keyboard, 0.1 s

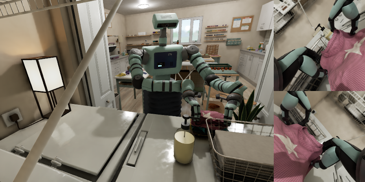R 271 381 577, -7 90 -43, -3 -43 -90, 30, tips 13 18 104, 18 61 105, 3 61 105. L 399 381 529, -24 90 -36, 55 44 71, 30, tips 13 -18 104, 18 -61 106, 4 -61 105. Base. Camera 470, -2 35 94, 100 6 0

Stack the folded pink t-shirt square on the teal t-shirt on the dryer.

R> a3 w1 L> d4 r1 s1
